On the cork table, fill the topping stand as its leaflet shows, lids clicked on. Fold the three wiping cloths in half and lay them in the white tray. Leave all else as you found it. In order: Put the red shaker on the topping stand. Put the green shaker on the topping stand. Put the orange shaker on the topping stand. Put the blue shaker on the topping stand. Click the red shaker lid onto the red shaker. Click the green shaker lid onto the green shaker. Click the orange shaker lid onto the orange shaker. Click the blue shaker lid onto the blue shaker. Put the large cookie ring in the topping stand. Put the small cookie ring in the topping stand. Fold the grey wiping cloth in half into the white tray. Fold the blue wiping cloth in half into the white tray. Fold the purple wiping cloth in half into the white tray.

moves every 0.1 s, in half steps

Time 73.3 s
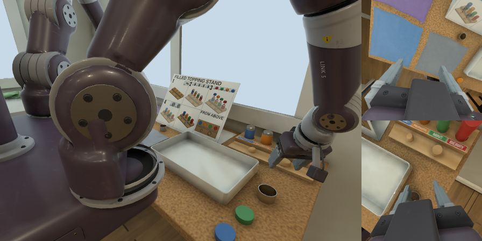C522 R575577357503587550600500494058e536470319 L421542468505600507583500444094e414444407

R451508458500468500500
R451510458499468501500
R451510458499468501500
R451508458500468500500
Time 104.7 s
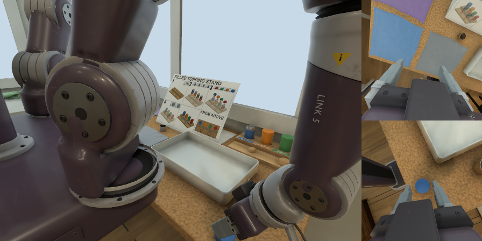C522 R528590321474586543586500551056e528473297 L421542468505600507583500444094e414444407

R487542512499500499500e487540512 Le501502499
R489532508e490532510 Le501500499
R491522506e493522507
R497510503e494510506 Le500504497
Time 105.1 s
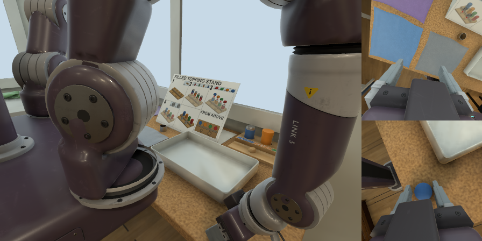C522 R526597323474587542586501551056e527480299 L421542468505600507583500444094e414445407

hold
hold
hold
R499500499500500500460
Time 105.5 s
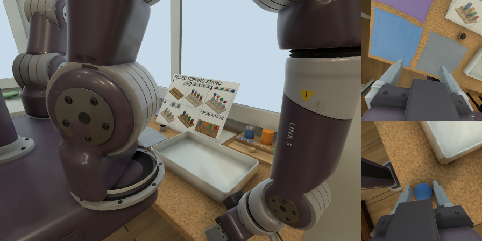C522 R526597323475587542586500551056e526480300 L421542468505600507583500444094e414445406

R499500499500500500460
R499500499500500500460
R499500499500500500490
R499500499500500500490
R499500499500500500490
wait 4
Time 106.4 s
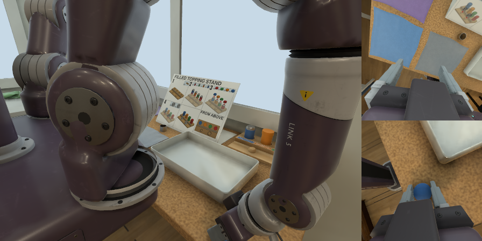C522 R526597323475587543586500551044e526480300 L421542468505600507583500444094e414445406

R499480499 Le501488507
R500456500e473464504
R500432500e453446506
R499420504501500501500
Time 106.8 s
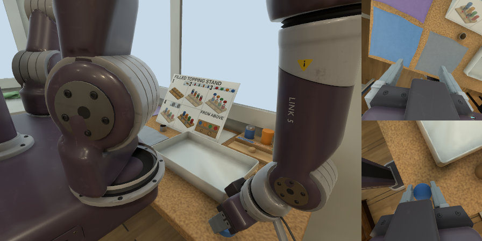C522 R526587323475587542586500551044e521473300 L421542468505600507583500444094e414444407

R507418519500506503500
R515434538501512504500
R526456561501518501500
R535478577503522500500
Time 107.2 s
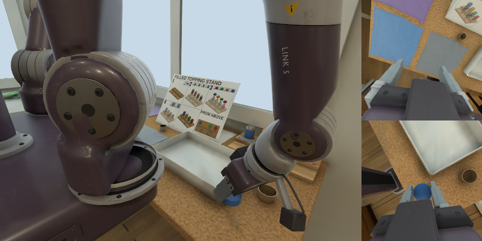C522 R530576333479587544591501542044e514463305 L421542468505600507583500444094e414443407

R539488584503526500500
R538490586503526500500
R538490586501528499500e506498541 Le500502500
R538490586501528499500
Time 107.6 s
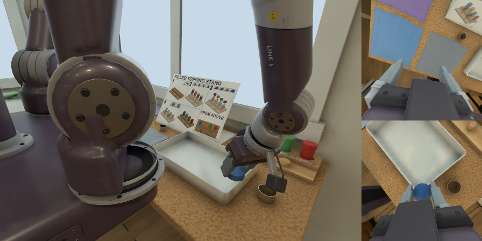C522 R538574351487587547597501525044e515463313 L421542468505600507583500444094e414443407

R540490584501528499500
R540490584503526500500
R540490584503526500500
R537490584501528499500
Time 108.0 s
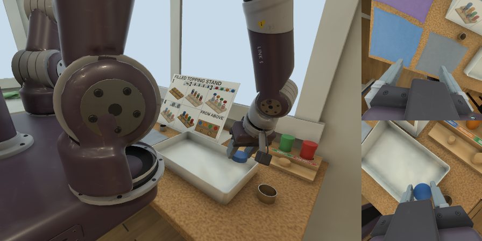C522 R546573368496587549600502506044e516464322 L421542468505600507583500444094e414444407

R538490583503528497500
R538490586503526497500
R540488584501526499500
R539488584501528499500
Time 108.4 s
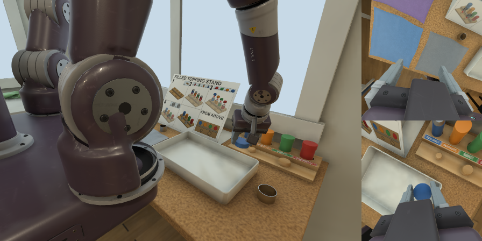C522 R554571386505587549599501487044e517465332 L421542468505600507583500444094e414444407

R538490583501528499500
R538490583501526499500
R539490584501526499500
R542490584501526499500
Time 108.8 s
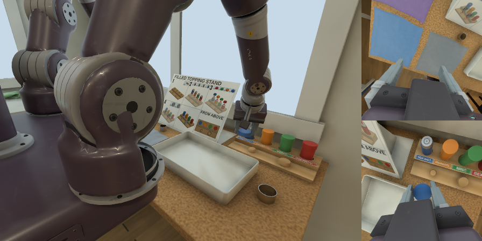C522 R562570403514587547595501469044e520467343 L421542468505600507583500444094e414443407

R544492583501524499500
R545494581501524499500
R545494581503524497500
R547496583503522497500
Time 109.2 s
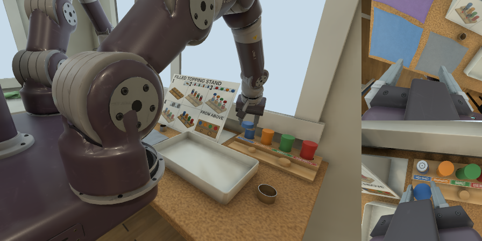C522 R571569420522587544589501454044e523472354 L421542468505600507583500444094e414443407

R547504580501520499500
R547512572501516499500
R540518553503510497500
R528520532
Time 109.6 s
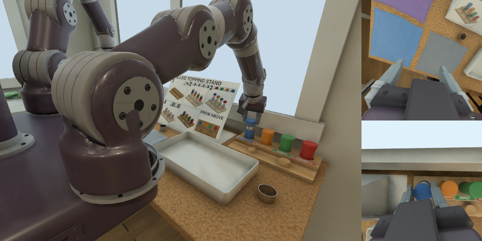C522 R580572433527587542584501445044e526485362 L421542468505600507583500444094e414443407

R514512514501502499500
hold
hold
hold
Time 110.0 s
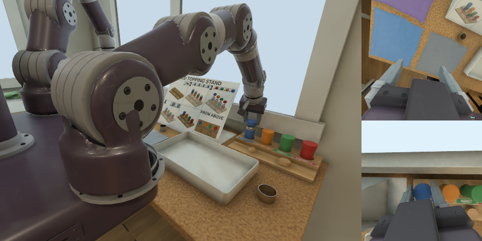C522 R581573434527587542583500445044e527489363 L421542468505600507583500444094e414443407

R500502497
R500504497
R501506496
R501508496
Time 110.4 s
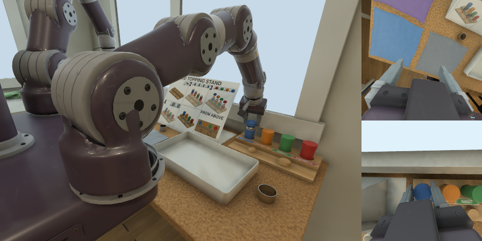C522 R581574434527587542583500445044e527490363 L421542468505600507583500444094e414443407

R499510496
R499510496
R499510496
R500508497
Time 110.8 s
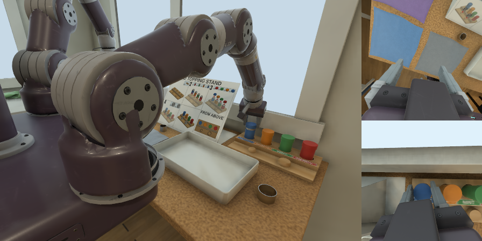C522 R581577434527587542583500445044e527491364 L421542468505600507583500444094e414443407

R500506497
R499504499
hold
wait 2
R500500497
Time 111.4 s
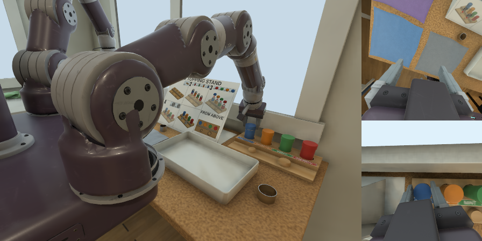C522 R581578434527587542583500445044e527492364 L421542468505600507583500444094e414443407

R500504497
R500506497
R500506497
R500510497
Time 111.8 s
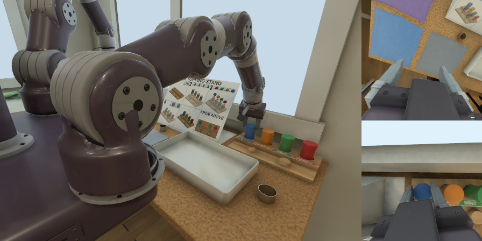C522 R581578434527587542583500445044e527493364 L421542468505600507583500444094e414443407

R500512497
R500516497
R500518497
R500520497
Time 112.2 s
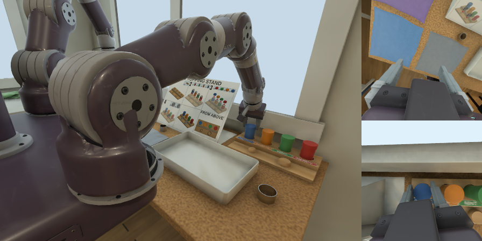C522 R581579434527586542583500445044e528493364 L421542468505600507583500444094e414444407

R500522497
hold
R500524497
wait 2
R500518497
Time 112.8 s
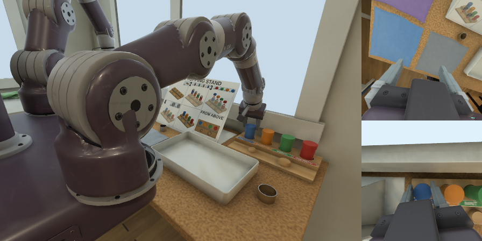C522 R581579434528586543583501445044e528494364 L421542468505600507583500444094e414444407

R500514497
R500510497
R500504497
R500500497
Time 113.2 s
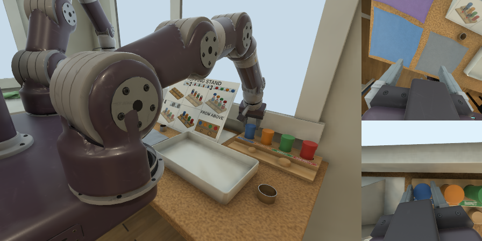C522 R581579434527587542583501445044e528493364 L421542468505600507583500444094e414444407

R499494496
R499490496
R500486497
R500488497
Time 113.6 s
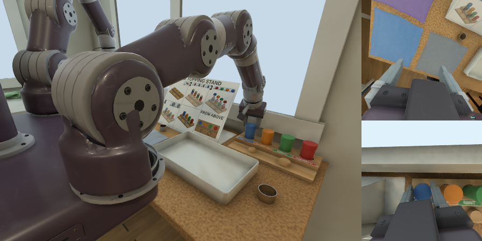C522 R581577434527587542583500445044e527492364 L421542468505600507583500444094e414443407

hold
hold
hold
R499502499
R499504499
